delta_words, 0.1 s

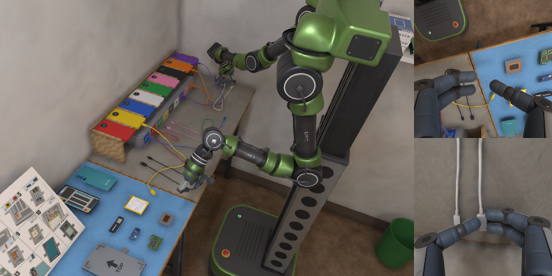R 204 1050 1616, 5 100 6, -99 4 16, 7, tips 0 -12 129, 12 12 130, -12 12 131. L 22 941 727, -7 100 2, -66 -4 -75, 18, tips 0 18 129, 12 -17 131, -12 -17 131. Base. Camera 1063, 6 68 73, 100 -9 0

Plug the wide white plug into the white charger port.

R right 4 up 42 near 10 ccw 8 close 7t500508495i500494497m500493496 L right 0 tipaway 0 close 1t500500500i500501500m500500500
